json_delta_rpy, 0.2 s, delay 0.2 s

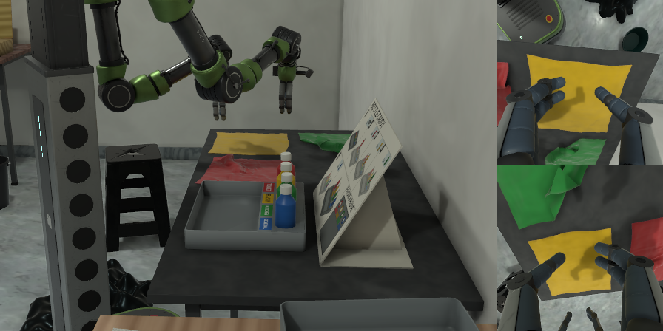R 625 83 140, -1 -1 -100, -59 -81 1, 43, tips 0 -31 145, 12 29 146, -12 30 146. L 460 233 103, 0 0 -100, 53 85 0, 44, tips 0 31 146, 12 -30 146, -12 -30 146. Base. Camera -511 -1743 654, 45 83 -32, 88 -48 0

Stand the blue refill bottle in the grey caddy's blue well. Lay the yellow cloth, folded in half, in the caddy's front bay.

{"right": {"position": {"x": -0.3, "y": 7.3, "z": -5.7}, "rotation": {"roll": -0.1, "pitch": 0.1, "yaw": 0.6}, "grip": 0.35}}
